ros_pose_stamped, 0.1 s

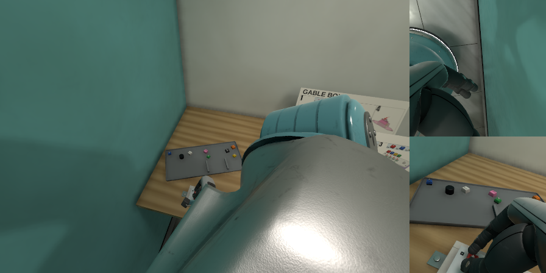R 263 -299 49, 45 14 -88, 29 -96 0, 1, tips 15 35 124, 16 58 126, 7 44 65. L 220 240 -21, 80 -56 -24, 21 -11 97, 96, tips 15 12 123, 21 -106 124, 4 -106 125. Base. Head -58 48. Camera 77 -67 696, 36 -57 -74, -85 -53 0
right_pose: {position: {x: 0.2625, y: -0.2989, z: 0.0486}, orientation: {x: -0.959, y: -0.144, z: -0.242, w: 0.035}}
right_gripper: {position: 0.0013}
right_thumb: {thumb_x: 0.0150, thumb_y: 0.0347, thumb_z: 0.1244}
right_index: {index_x: 0.0158, index_y: 0.0577, index_z: 0.1259}
right_middle: {middle_x: 0.0068, middle_y: 0.0444, middle_z: 0.0650}
left_pose: {position: {x: 0.2203, y: 0.2404, z: -0.0214}, orientation: {x: 0.693, y: 0.372, z: 0.279, w: 0.552}}
left_gripper: {position: 0.0960}
left_thumb: {thumb_x: 0.0152, thumb_y: 0.0119, thumb_z: 0.1231}
left_index: {index_x: 0.0212, index_y: -0.1056, index_z: 0.1243}
left_middle: {middle_x: 0.0041, middle_y: -0.1062, middle_z: 0.1253}
base: {forward: 0.0000, left: 0.0000, turn_left: 0.000}
head: {pan: -1.012, tilt: 0.836}

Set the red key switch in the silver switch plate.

right_pose: {position: {x: 0.2625, y: -0.2990, z: 0.0476}, orientation: {x: -0.959, y: -0.140, z: -0.243, w: 0.034}}
right_gripper: {position: 0.0000}
right_thumb: {thumb_x: 0.0154, thumb_y: 0.0420, thumb_z: 0.1222}
right_index: {index_x: 0.0167, index_y: 0.0500, index_z: 0.1231}
right_middle: {middle_x: 0.0067, middle_y: 0.0443, middle_z: 0.0648}
head: {pan: -1.009, tilt: 0.836}
